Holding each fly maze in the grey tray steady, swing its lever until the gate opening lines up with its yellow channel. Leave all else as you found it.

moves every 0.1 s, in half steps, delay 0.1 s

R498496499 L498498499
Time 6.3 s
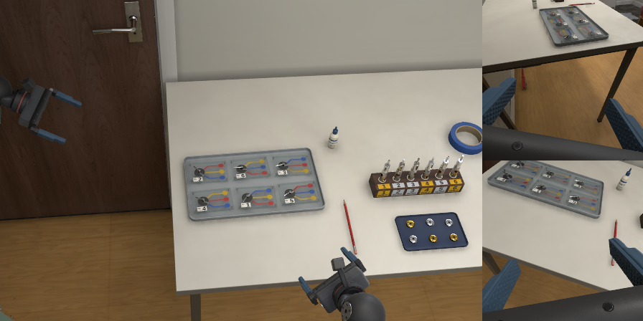C551 R562814429477554581580464548110e546833273 L397818537590541487477521405110e298888476

R498494499 L498496499
R498488499e502496508 L498488499e503490502
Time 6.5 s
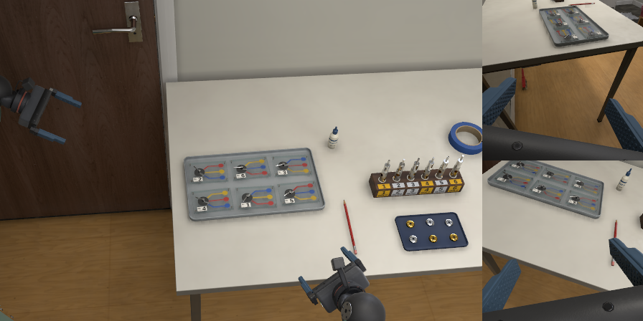C551 R562813430477554581580464548110e546833273 L397817537590541487477521405110e298887476

R498478499e500484507 L498478499e503478502
R498468499e500474507 L498468499e502468501
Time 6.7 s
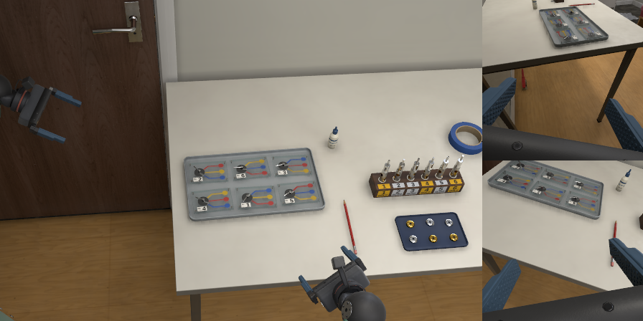C551 R562810430477554581580464547110e546831273 L397814537590541487477521405110e298885476

R498460499e500468507 L498460499e502462501
R498452499e502462508 L498452499e502456504
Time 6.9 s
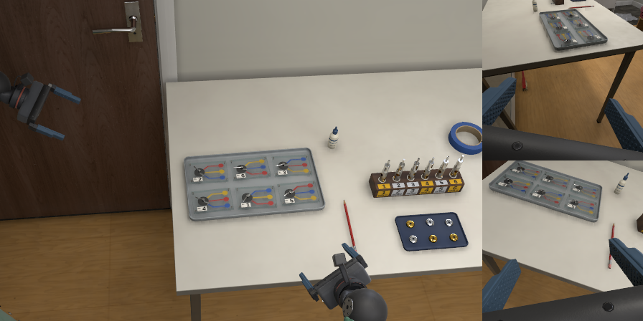C551 R562807430477554581580464547110e546827273 L397811537590541487477521405110e298881476

R498444499e503458509 L498444499e503450509
R498444499e503458509 L498444499e502450511
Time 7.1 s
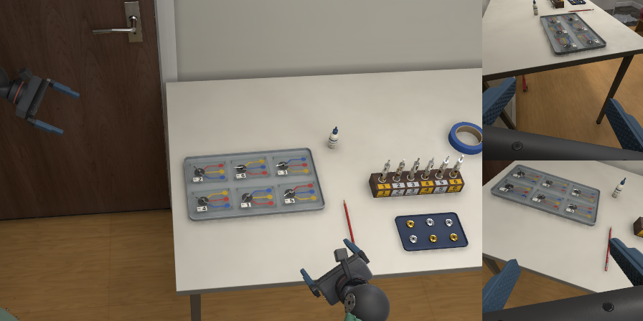C551 R562801430477554581580464547110e546822273 L397805537590541487477521405110e298876476

R498452499e503462509 L497452501e503456507
R498454499e502462508 L497454501e502458504
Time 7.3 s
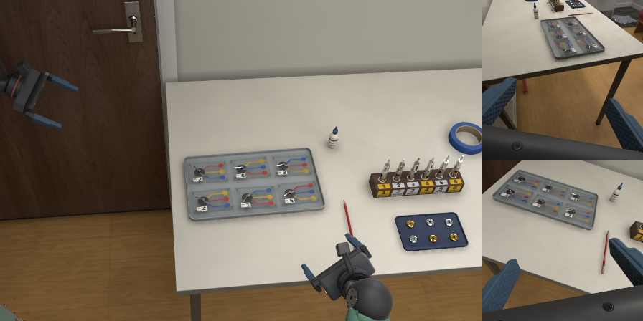C551 R562795430477554581580464548110e547817273 L397799537590541487477521405110e298871477

R498458499e500464507 L498458499e503460499
R498458499e500464507 L498458499e503460499
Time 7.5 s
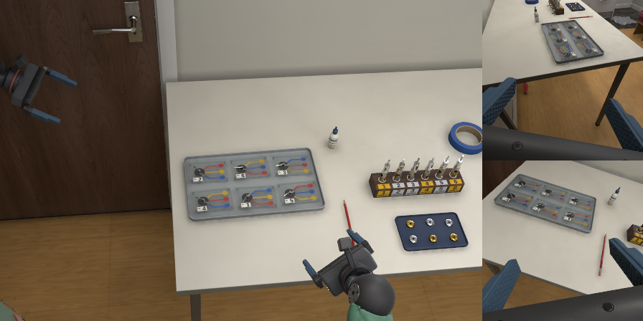C551 R562792430477554581580464548110e547812273 L397796537590541487477521405110e298867477

R498454499e502462508 L498456499e503456502
R498450499e502462508 L498452499e502454504
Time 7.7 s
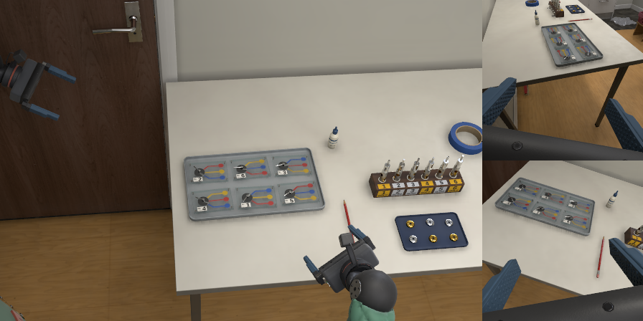C551 R562786430477554581580464547110e547808273 L397790537590541487477521405110e298862477

R497452498e502462508 L497454498e502456504
R497454498e502462508 L498456499e503458502
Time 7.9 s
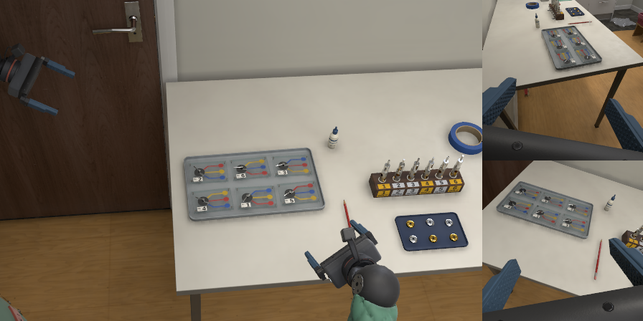C551 R562782430477554581580464547110e547803273 L397786537590541487477521405110e298857477

R498458499e502464508 L498458499e503460502
R498458499e500466510 L498456499e503458502
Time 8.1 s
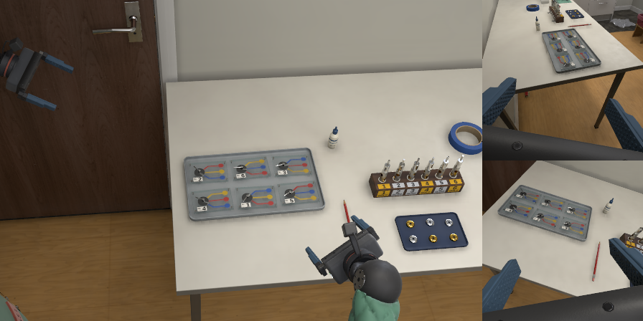C551 R562778429477554581580464548110e547798273 L397782537590541487477521405110e298853477

R498458499e500464510 L498458499e503458502
R498456499e502464508 L498458499e503458502
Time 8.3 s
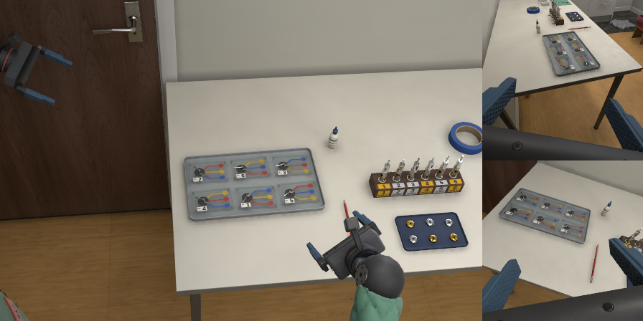C551 R562774430477554581580464548110e547794273 L397778537590541487477521405110e298848477

R498452499e503462509 L498454499e502456504
R498454499e500464510 L497456498e502456504
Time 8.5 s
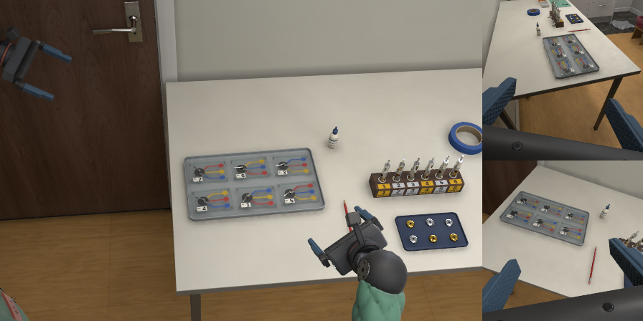C551 R562769430477554581580464547110e547789273 L397773537590541487477521405110e298844477

R497458498e500466510 L497458498e503460502
R498456499e502464508 L498456499e505458503
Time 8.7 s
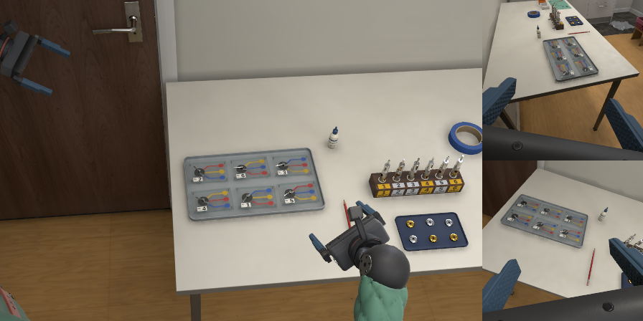C551 R562764430477554581580464548110e547785273 L397769537590541487477521405110e298839477

R498454499e502462508 L498454499e504456505
R498456499e500464510 L498456499e502456504
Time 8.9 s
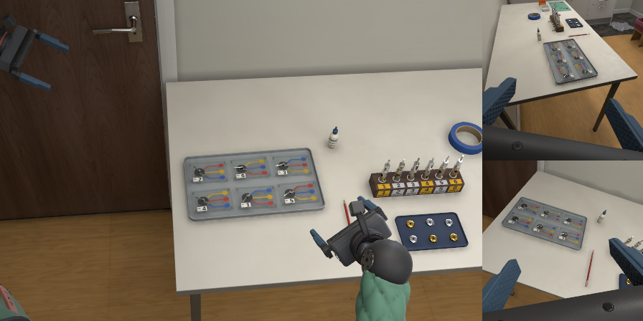C551 R562760430477554581580464547110e547780273 L397764537590541487477521405110e298835477

R497462498e499468509 L497462501e503460499
R497470498e498470506 L497472501e505466493
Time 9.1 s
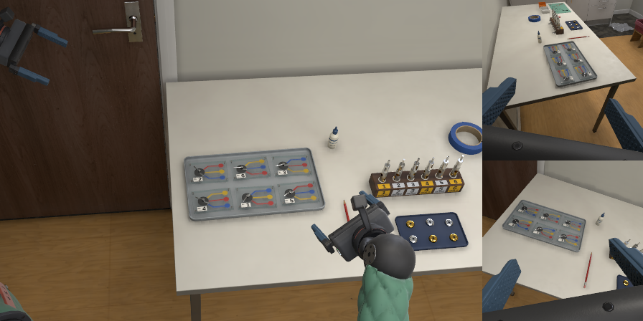C551 R562755430477554581580464548110e546776273 L397759537590541487477521405110e298830476

R498480499e500480507 L497480498e505478496
R498490499 Le503492502
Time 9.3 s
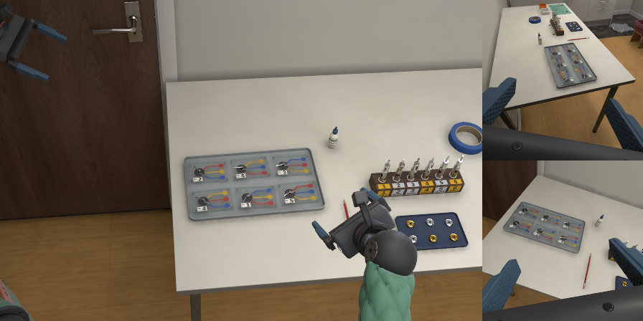C551 R562754430477554581580464547110e546773272 L397758537590541487477521405110e298828475

R498496499
hold
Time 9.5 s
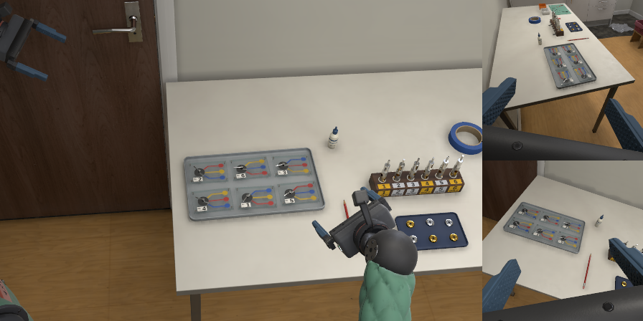C551 R562754430477554581580464548110e546773273 L397758537590541487477521405110e298828475

hold
hold
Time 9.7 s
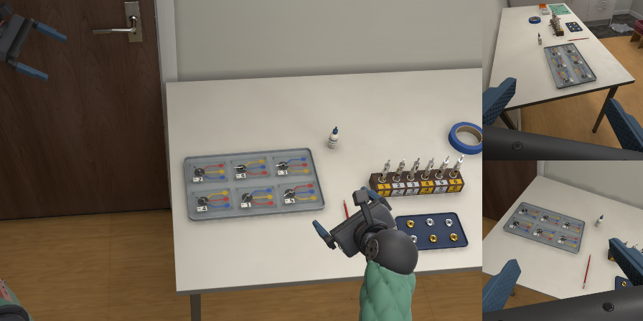C551 R562754430477554581580464548110e546773273 L397758537590541487477521405110e298828475

R491502506500502500460 L508502496500498500460
R483510515499504502460 L521510490499496502460
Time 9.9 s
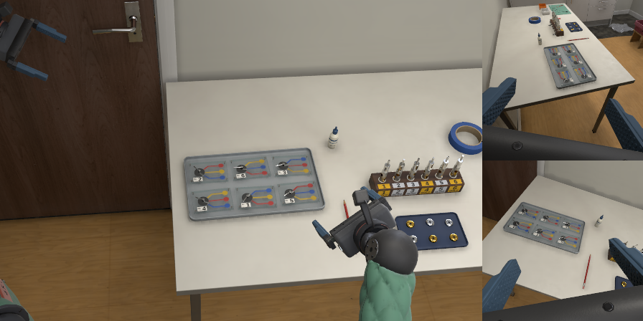C551 R561755431477554581581464547104e546773273 L398758537590541488477520405102e298828475

R468524532499508504460 L542524481498494503460
R458536547498512506460 L559534475497492505460
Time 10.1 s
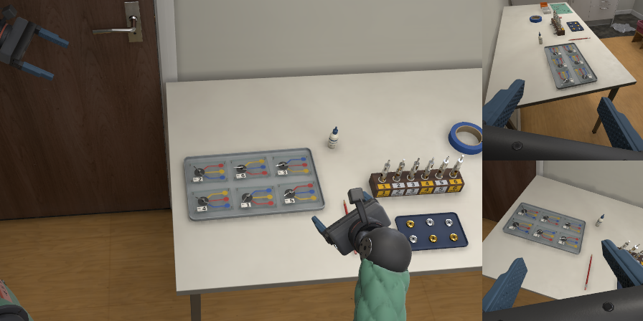C551 R557758435479554581583466544068e546775275 L404762535590543489479519404070e299829474

R450546558497514508460 L572542469497490505460e532520485
R448550561497516508460 L578546468497490505460e539524483
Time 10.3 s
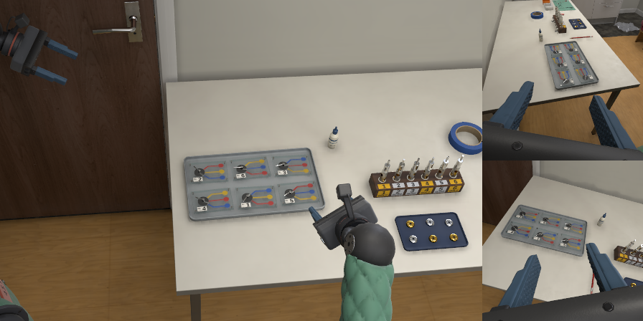C551 R554762440481555581586469541036e546779279 L410765532589544491482518403070e302831472

R444554564497516508464 L581550466495490507460e540524481
R444556561495516507500 L579550467495488507500e540522484
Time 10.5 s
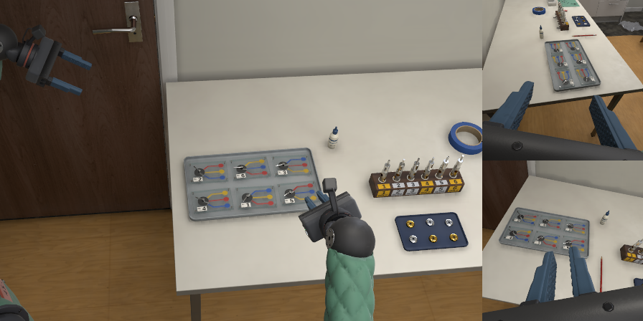C551 R547770448485556582590473535000e545784285 L421773528588547494486515402040e306834470

R444556561495516507500 L579552467495488507460
R444556561497518508500 L579554467495488507470
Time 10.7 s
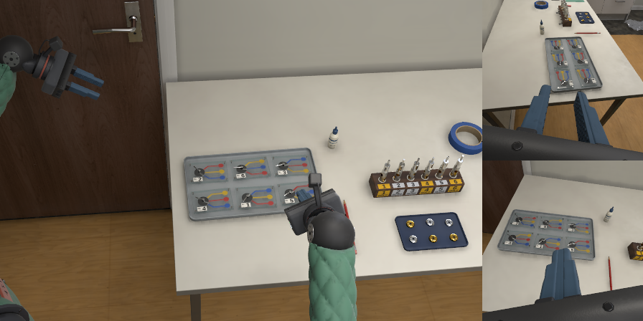C551 R542775453487556582592475531000e544789291 L427777525587548497489513402029e309836468

R445558562497518508500 L579554467495488507500
R450558558497516508500 L575552469495490504500
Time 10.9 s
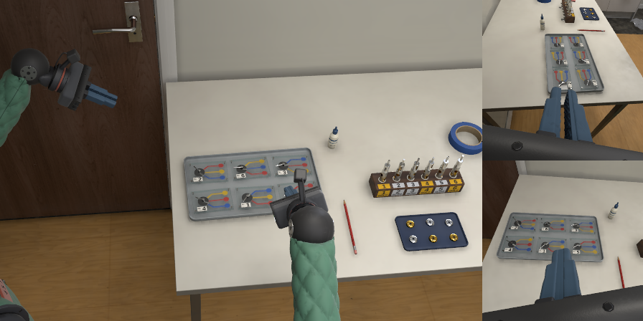C551 R537781460491557582594478525000e542795298 L436783522586551500493512401000e314839465

R448562559496516509500 L578556468494490505500
R449562557497516508500e456570572 L575558469495488507500
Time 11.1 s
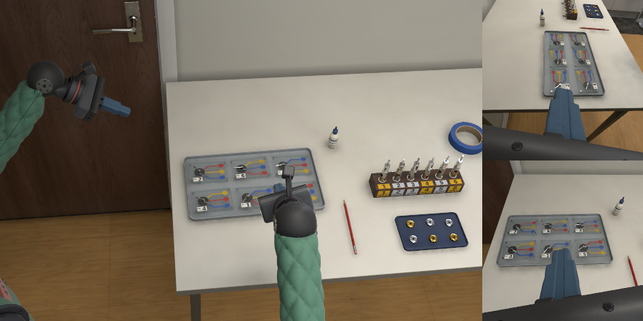C551 R532788467494558581596482520000e538802305 L445790519585552501496509400000e319842462

R451560554495516507500e426596580 L569556470495488507500
R453558550495516507500e397616587 L565554472497490505500
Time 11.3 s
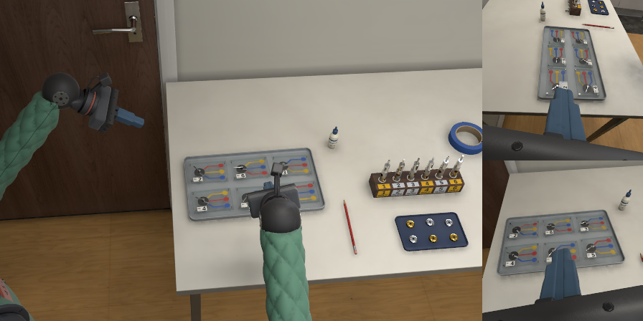C551 R527795473497559581598485515000e531812313 L453796515584555504500507400000e324844459

R453560550497516508500e380616587 L565556472497490505500
R455566552498516506500e372606584 L568562472495490507500
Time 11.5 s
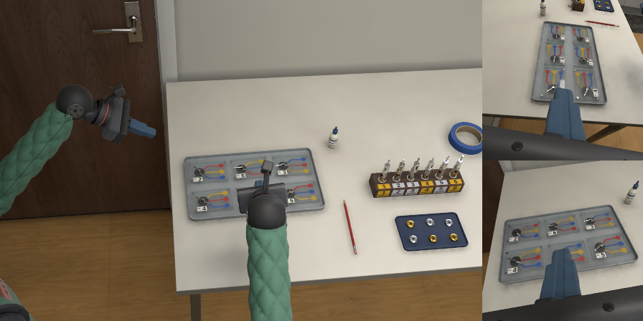C551 R521804480500560580599489508000e519824321 L462804512582557507505505400000e329846455

R455570552497516508500e367592581 L568566472495488507500
R455574552495516507500e367578576 L568568472495488507500
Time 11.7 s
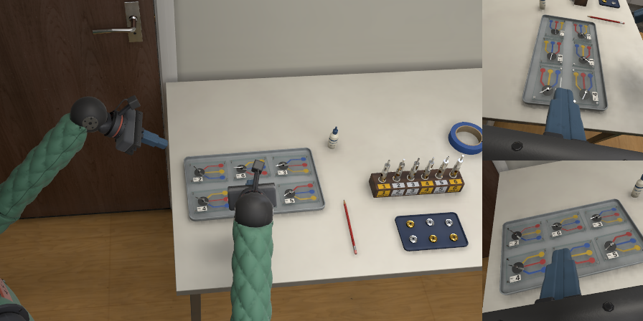C551 R517810485502560580600491504000e504834330 L468810510581559509508504400000e334848450

R457574548495516507500e373564568 L565570472495490507500
R461576546497518508500e375554562 L563574473495490507500
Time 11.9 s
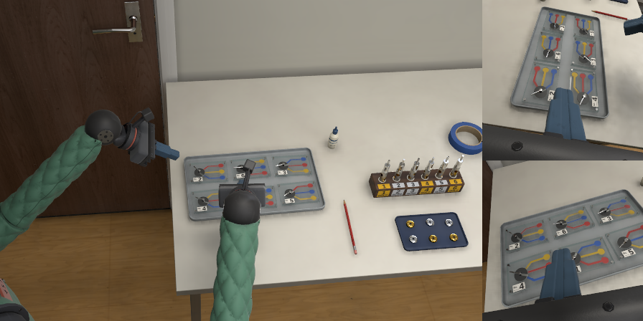C551 R513818490505562578600494498000e491841337 L475818507579561511512503401000e340850446

R464576541497518508500e370546559 L556572475497490505500e565520430
R468572536497516505500e361538557 L548568480497490505500e585522401
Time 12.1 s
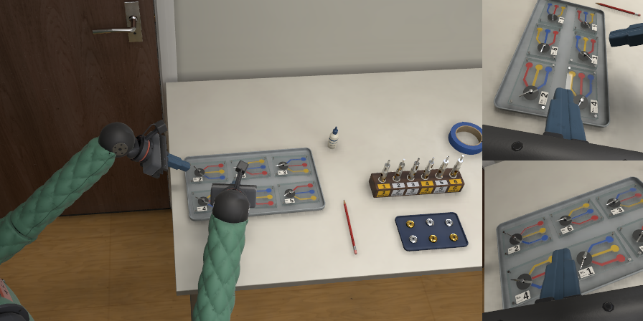C551 R508828496509563577600498490000e477847343 L482828504577563513516501401000e345852439

R476558525498512503500e374526552 L536556483497492505500e585516401
R485542514498508503500e398516542 L522540489499494504500e570508419
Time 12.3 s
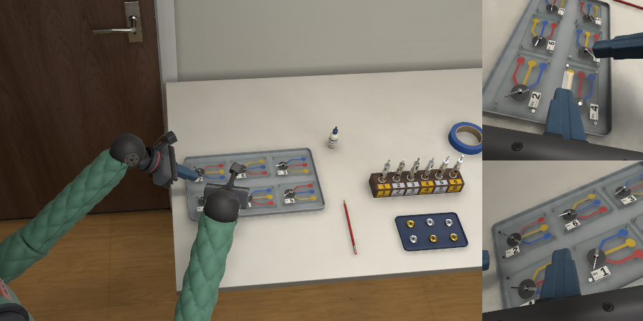C551 R506833498510564576599499487000e463850348 L485833502576564514518500402000e354854427

R493526507e429508533 L512524494501496503500e552502441
R498510503500502500500e454502524 L505510496499496502500e538500463
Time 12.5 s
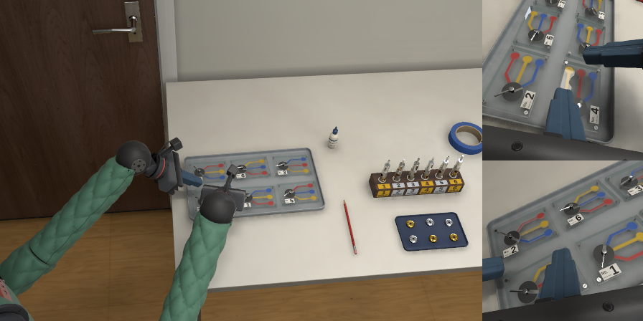C551 R505836500511564576599500486000e454851351 L487836502575565515519500402000e359855420

R498502499500502500500e477500516 Le524498483
R499500497
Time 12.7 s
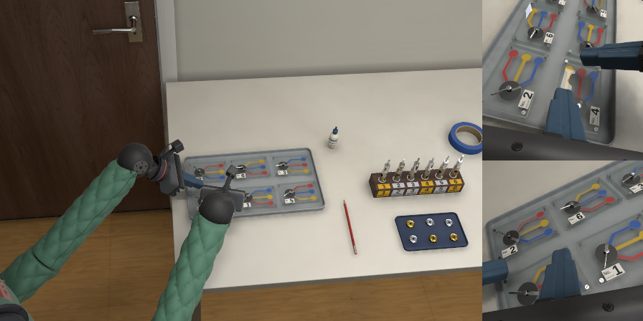C551 R505837500511564576599500485000e451851352 L487837502574565515521500402000e362855417

hold
hold
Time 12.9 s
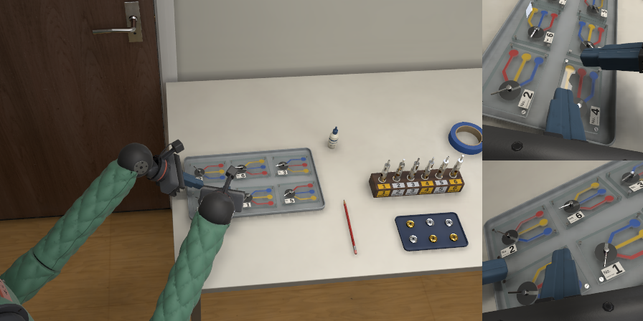C551 R505837500512564576599500485000e451851352 L487837502574565516521500402000e362855417

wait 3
R499494497 L499494497
hold
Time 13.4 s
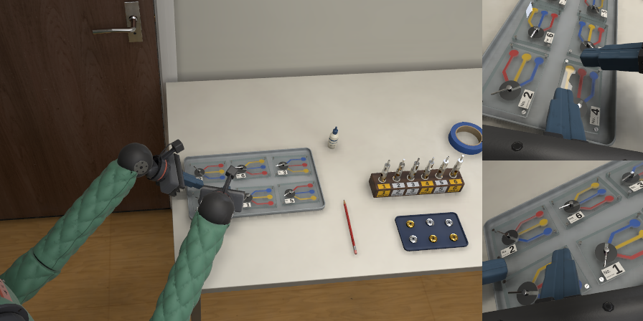C551 R505837500512564576599500485000e451851352 L487836502574565516521500402000e362855417

R499494497
hold
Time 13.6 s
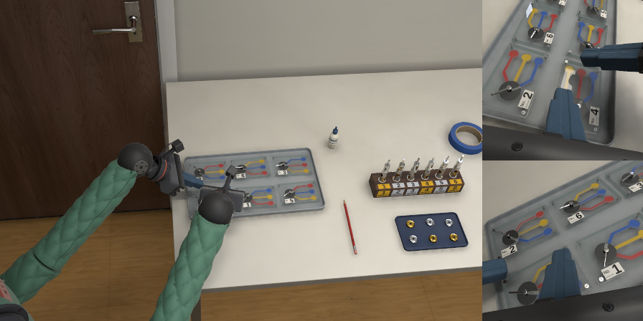C551 R505837499512564576599500485000e451851352 L487836502574565516521500402000e362855417

hold
R495510494e472502510 L495510494
R491522492e445504513 L491522489
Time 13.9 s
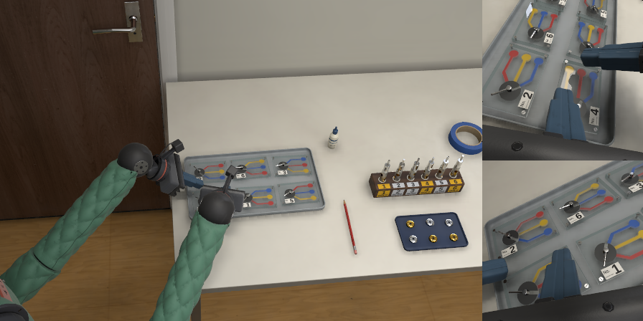C551 R505837499512564576599500485000e448852353 L487837501574565516521500402000e361855417

R490526493e445502513 L491522489
R498524496e462500513 L495516494
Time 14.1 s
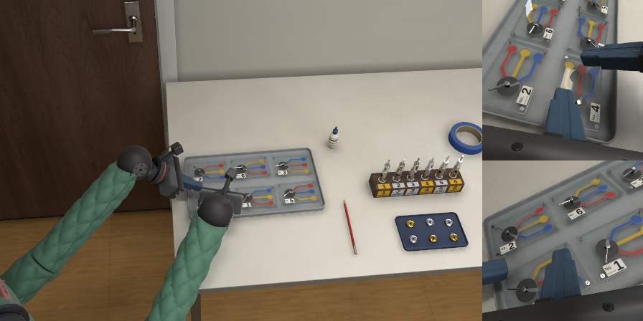C551 R504841499511564576599500485000e442852354 L486840500574565516521500402000e359855415

R501518498 L499514497
R501512498 L501510496
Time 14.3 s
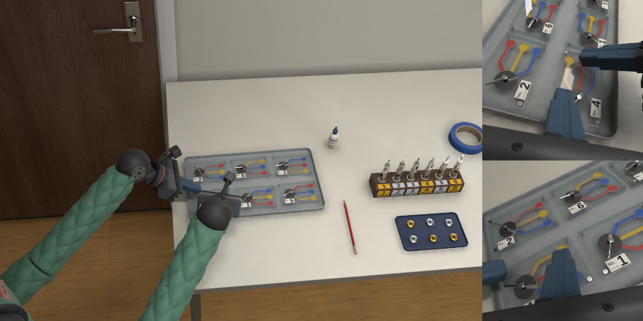C551 R504842499511564576599500485000e439852354 L486841500574565516521500402000e359856414

L498502489
L495498482
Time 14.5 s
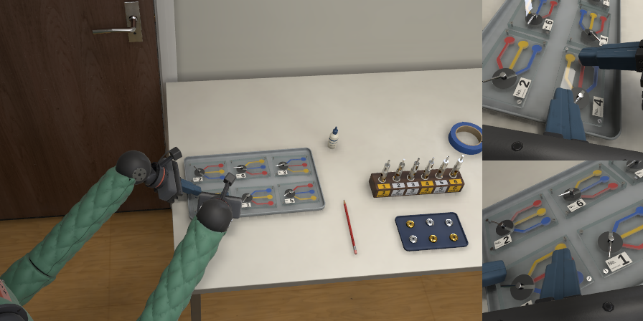C551 R504843499512564576599500485000e439852354 L486843499574565515521500402000e358856413

L497496476
R499504497 L499498473
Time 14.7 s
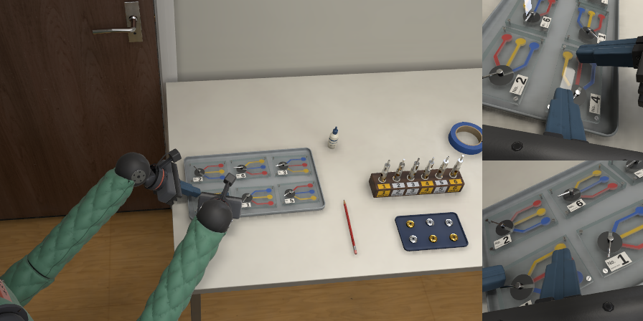C551 R504843499512564576599500485000e439852354 L485842497574565516521500402000e358856411

L501498477
L502498482
